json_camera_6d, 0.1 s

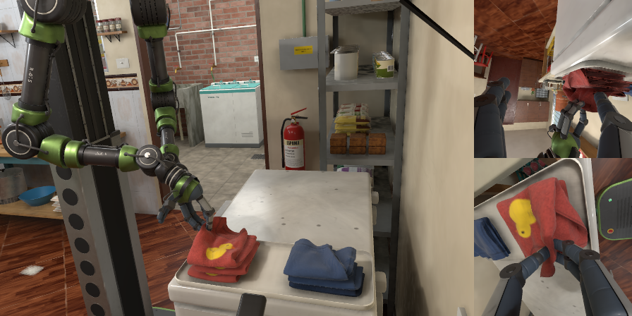R -89 189 1037, 42 88 22, -79 23 57, 0, tips 0 -10 147, 12 5 148, -12 6 147. L -171 185 1181, -1 72 -69, 99 -7 -8, 126, tips 0 75 145, 12 -74 147, -12 -74 147. Base. Camera 598, -9 -95 -30
{"right": {"position": [-0.089, 0.189, 1.037], "rotation": [-0.455, 0.416, -0.787, -0.787, 0.225, 0.575], "gripper": 0.000, "thumb": [0.000, -0.010, 0.147], "index": [0.012, 0.005, 0.148], "middle": [-0.012, 0.006, 0.147]}, "left": {"position": [-0.171, 0.185, 1.181], "rotation": [0.100, 0.691, 0.716, 0.995, -0.066, -0.076], "gripper": 0.126, "thumb": [0.000, 0.075, 0.145], "index": [0.012, -0.074, 0.147], "middle": [-0.012, -0.074, 0.147]}, "base": [0.000, 0.000, 0.000]}

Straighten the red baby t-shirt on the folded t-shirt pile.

{"right": {"position": [-0.086, 0.180, 1.029], "rotation": [-0.465, 0.427, -0.775, -0.794, 0.187, 0.579], "gripper": 0.000, "thumb": [0.000, 0.003, 0.141], "index": [0.012, -0.005, 0.143], "middle": [-0.012, -0.002, 0.143]}, "left": {"position": [-0.171, 0.185, 1.181], "rotation": [0.101, 0.691, 0.716, 0.995, -0.066, -0.076], "gripper": 0.126, "thumb": [0.000, 0.075, 0.146], "index": [0.012, -0.074, 0.147], "middle": [-0.012, -0.074, 0.147]}, "base": [0.000, 0.000, 0.000]}
